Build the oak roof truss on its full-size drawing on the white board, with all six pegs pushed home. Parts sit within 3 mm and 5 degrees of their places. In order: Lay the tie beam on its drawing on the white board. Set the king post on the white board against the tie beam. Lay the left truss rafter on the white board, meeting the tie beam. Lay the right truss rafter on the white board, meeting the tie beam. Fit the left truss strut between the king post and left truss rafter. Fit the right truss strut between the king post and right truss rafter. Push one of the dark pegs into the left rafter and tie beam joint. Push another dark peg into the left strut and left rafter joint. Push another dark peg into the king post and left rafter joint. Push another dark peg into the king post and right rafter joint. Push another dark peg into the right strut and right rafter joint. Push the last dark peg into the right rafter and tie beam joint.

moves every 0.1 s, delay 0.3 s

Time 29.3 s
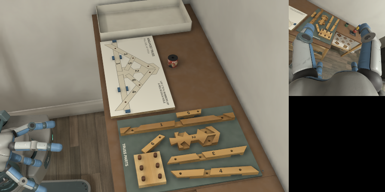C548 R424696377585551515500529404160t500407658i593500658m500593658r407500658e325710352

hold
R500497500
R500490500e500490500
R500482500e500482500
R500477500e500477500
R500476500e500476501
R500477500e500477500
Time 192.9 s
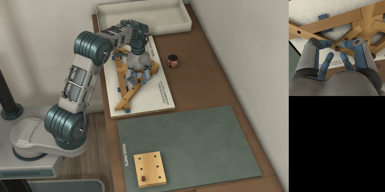C548 R484763522500600500576500565040t500469658i529500658m500528657r472500658e450672464

R500488462511500485500t500507497i490500496m500490496r510500496
R500492462510500484500t500502499i496500498m500497498r504500498
R500494460508500484500t500505498i491500496m500492496r509500496
R500496458507500484500t500507497i489500495m500489495r511500495
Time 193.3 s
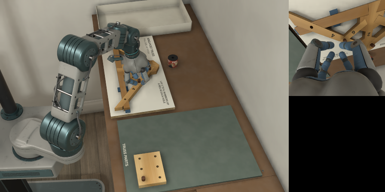C548 R485754511517598513574479564028t500476657i522500657m500523657r477500657e441664448

R500498456505501484500i489500495
R501499451501501488500t500495503i507500504m500508504r493500504
R502500448496502493500t500494504i511500505m500510505
R503501447494502497500
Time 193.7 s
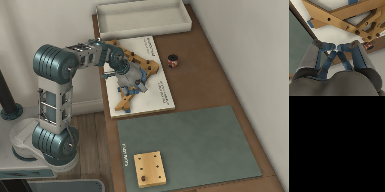C548 R485752496536590523567457560014t500482655i514500654m500515653r486500654e429657428

R503500447493502498500r495500502
R502500446492502499500m500501501
R502500446492502499500
R503500447492502499500
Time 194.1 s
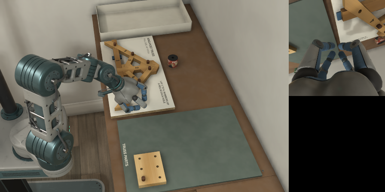C548 R487751472549585520562451561023t500479657i520500657m500521657r480500657e421654414

R503500446491502500500
R503501446491503500500e482500487
R503501447492503501500e482501491
R502501449493502506500
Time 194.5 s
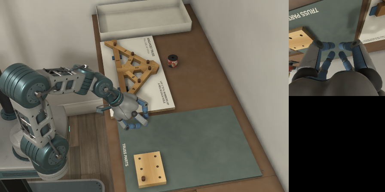C548 R487751452550586510563455564024t500479658i521500657m500522658r479500657e414654403

R504501453494501512500
R505503458496501517500
R504503460498501519500
R503504461500500519500
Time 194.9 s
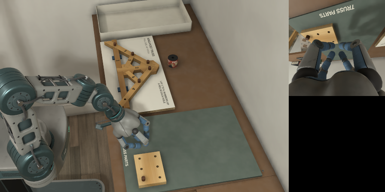C548 R488752426545589498567468567024t500479658i521500657m500522658r479500657e408654399

R504505463501500518500
R504508467502500516500
R503510473503500514500
R502511483503500510500
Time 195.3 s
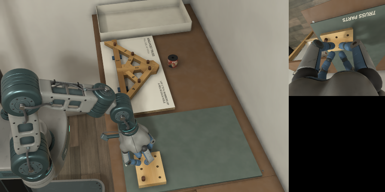C548 R489753409520598496573488567024t500479658i521500657m500522658r479500657e413655398

R501510493501500506500
R500507499500500503500
R500505500
hold
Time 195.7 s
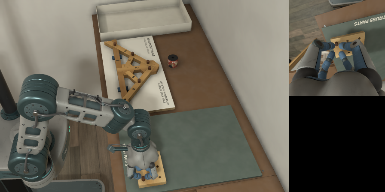C548 R490758400502600500574499567024t500479658i521500657m500522658r479500657e424657396

hold
hold
R500502501500501500500
R501506500
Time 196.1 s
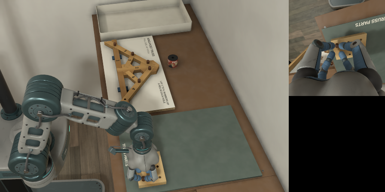C548 R489759400500600500574500567024t500479658i521500657m500522658r479500657e427658396

R501510500
R500513500
R499512500
R500509500t500501500i499500500m500499500r501500500
R500506500t500504499i495500498m500494498r506500498
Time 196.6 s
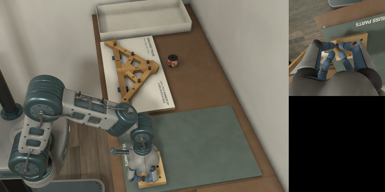C548 R490762400500600500575500566024t500479658i521500657m500522658r479500657e428659396

R500503500t500501500i499500500m500499500r501500500
R500501500t500503499i496500498m500495498r505500498
Rt500499501i501500501m500501501r499500501
Rt500504501i497500501m500496501r503500501
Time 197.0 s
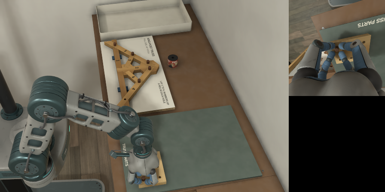C548 R490766400500600500575500566023t500479657i521500657m500521658r479500657e430660396

Rm500497501
Rt500506500i496500501m500496501r504500501
Rt500506499i495500500m500495500r505500500
Rt500501499i495500500m500499500r506500500
Rt500505497i494500497m500493496r507500497
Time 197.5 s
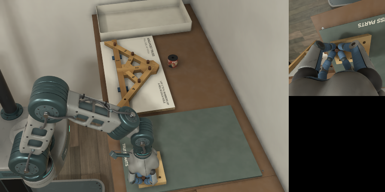C548 R490766400500600500575500566014t500484658i517500657m500516658r483500658e431660396

Rt500513492i482500489m500480488r518500489
Rt500521488i472500480m500470480r528500480
Rt500522487i469500478m500468478r531500477
R500498500
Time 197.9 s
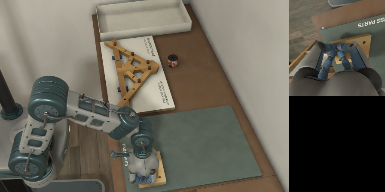C548 R490766400500600500575500566011t500486658i515500659m500515658r486500659e430660396

R500495500
R500491500
R500488500
R500486500
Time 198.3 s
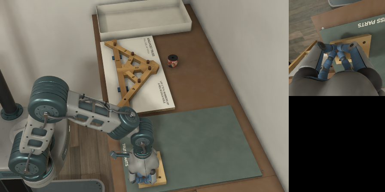C548 R490766400500600500575500566007t500488657i514500657m500514657r487500657e430660396

R500487500
R500490500
R500493500
hold
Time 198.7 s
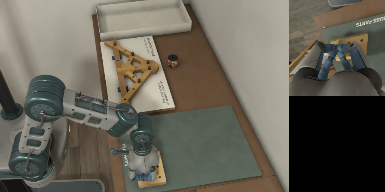C548 R490761400500600500575500566007t500488657i514500657m500514657r487500657e428658396

hold
hold
R500491503500500498500
R501481507499500495500
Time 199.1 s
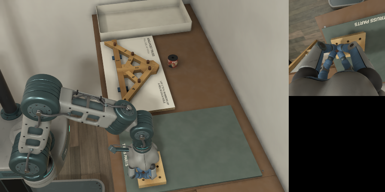C548 R490758400500600500575500566007t500488657i514500657m500514657r487500657e427658396

R502478517498499490500
R503482528497499485500
R505487536497499482500
R505492539498498481500
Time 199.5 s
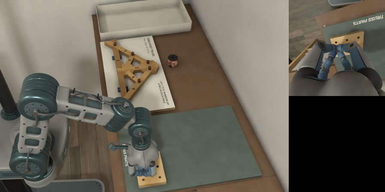C548 R490756400502600500575499566007t500488657i514500657m500514657r487500657e423657397

R506496541500498481500
R506498542502498481500
R505500544503498483500t500520488
R504501546504498486500
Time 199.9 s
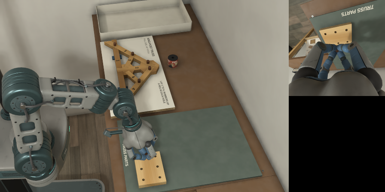C548 R493748415527596496571483568007t500488657i514500657m500514657r487500657e413654399

R501500550506497492500
R498500553507497497500
R492500555507496500500e510503516
R487500554507496502500
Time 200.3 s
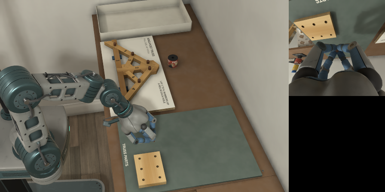C548 R496748433550586500563464569007t500487657i514500657m500514657r487500657e412654401

R481499551507496503500
R478500550506496504500
R476500546503497510500
R476499541500498515500
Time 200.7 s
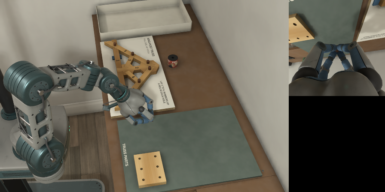C548 R493748456551585511559456568007t500487657i514500657m500514657r487500657e416654407

R478501536497498518500
R480502534495498519500
R480504533493498519500
R480507532492498518500
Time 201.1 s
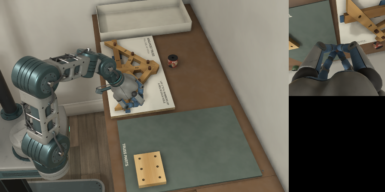C548 R483748476539590517562461568007t500487657i514500657m500514657r487500657e421655414

R483512528492499515500
R488514522492499512500
R493514512495499508500
R497513505498499504500
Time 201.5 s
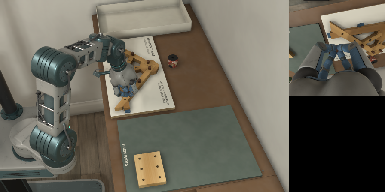C548 R474749488516598510567482572007t500487657i514500657m500514657r487500657e430657428

R499510500499500502500
R500506500
R500503501t500519489m500468478
R500502500
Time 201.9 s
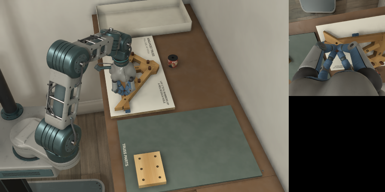C548 R469756496501600500568499574007t500487657i514500657m500514657r487500657e436661438

hold
hold
hold
R500502499
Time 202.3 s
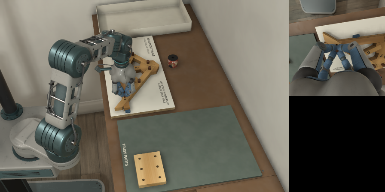C548 R469757496500600500568500574007t500487657i514500657m500514657r487500657e437662439

R501505499
R501507500
R501507500
R500509500
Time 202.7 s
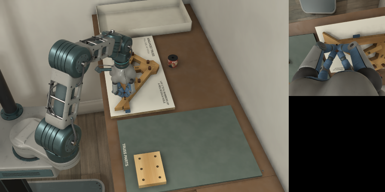C548 R469758496500600500568500574007t500487657i514500657m500514657r487500657e437662439

R500511500r531500477
R500510500
R500508500
R500506500
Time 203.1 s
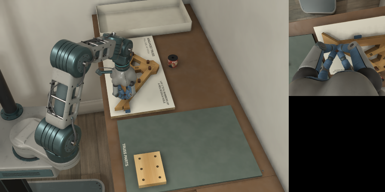C548 R469762496500600500568500574007t500487657i514500657m500514657r487500657e438662440

hold
R500502500
R500501500
hold
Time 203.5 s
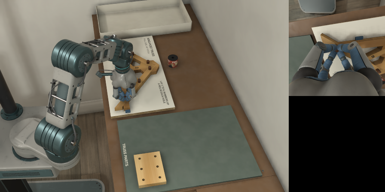C548 R469764496500600500568500574007t500487657i514500657m500513657r487500657e439663442

hold
Rt500510495i483500490m500483490r517500490
Rt500501500i501500500m500501500r501500500
Rt500498500i502500500m500502500r498500500
R500501500t500496500i504500500m500504500r496500500
Rt500489499i510500499m500510499r489500499
Rt500485499i514500499m500514499r485500499
Rt500489500i510500500m500514500r488500500
Rt500495501i505500501m500506501r494500501
Rt500500501m500501501
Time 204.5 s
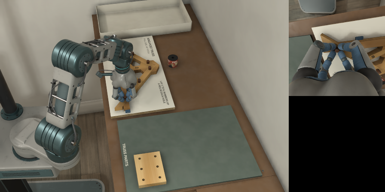C548 R469764496500600500568500574021t500480657i520500657m500520657r481500657e439663442

Rm500498500r501500500
Rm500498500r501500500
Rm500498500
Rm500499500
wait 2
R500491499i499500500
R500480499501500499500t500494500i506500500m500506500r494500500
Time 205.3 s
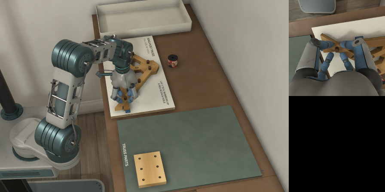C548 R469764496500600500568500574036t500472657i528500658m500527657r472500658e439663442

R498470499503500496500t500488500i512500500m500512500r488500500
R496466498506500492500
R495467497508500489500
R494473495510500487500
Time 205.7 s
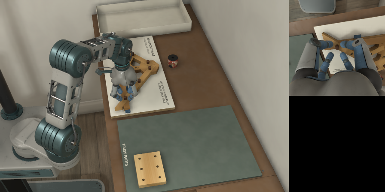C548 R469760496500600501568499574037t500472657i528500658m500528658r472500658e437662440

R493477494510500486500
R491478493510500486500
R489478492511500486500e476495464
R488477491511500486500
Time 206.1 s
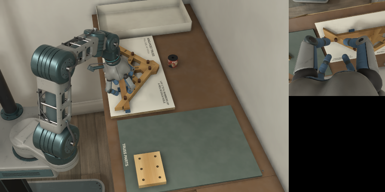C548 R468746495518597514566478572059t500461657i539500658m500539658r461500658e428656427

R486475489509500488500
R487476490507500491500e495499468
R490482492504500494500e502500477
R494488495e505501488
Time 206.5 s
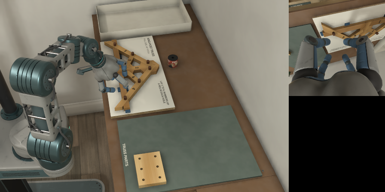C548 R463736491537588528558454567060t500460657i540500658m500539658r461500658e418654412

R497495498
R499499500
hold
hold
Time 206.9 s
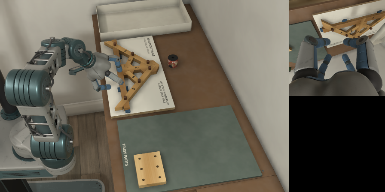C548 R460729489544584533555446564060t500460657i540500658m500539658r461500658e418654402

R500500500
hold
hold
hold
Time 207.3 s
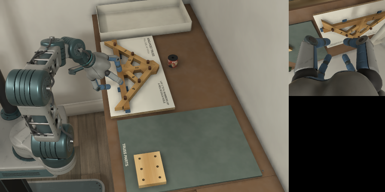C548 R460729489543584533555447564060t500460657i540500658m500539658r461500658e418654402

hold
hold
hold
hold
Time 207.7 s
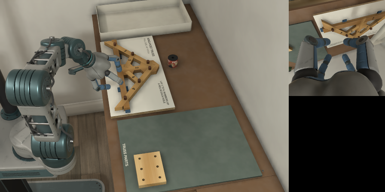C548 R460729489543584533555447564060t500460657i540500658m500539658r461500658e418654402

done
